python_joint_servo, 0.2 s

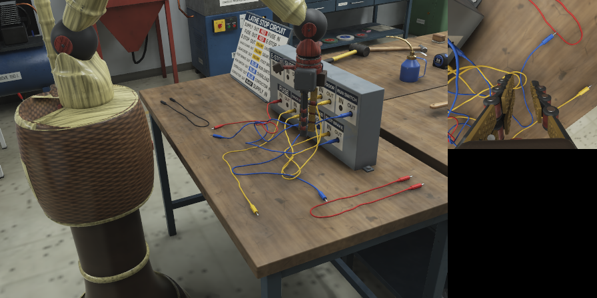R joints 36 32 23 77 1 48 9, 566 -382 177, -1 2 -100, -71 -71 -1, 26. Torso joints 353. Base. Camera -33 -1325 716, 31 82 -47, 92 -38 -7
arm.servo_j([0.626, 0.557, 0.407, 1.352, 0.014, 0.842, 0.151])
arm.gripper.move(0.026)
torso.move(0.353)
base.move(0.000, 0.000, 0.000)

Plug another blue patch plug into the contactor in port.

arm.servo_j([0.666, 0.599, 0.386, 1.297, 0.016, 0.863, 0.424])
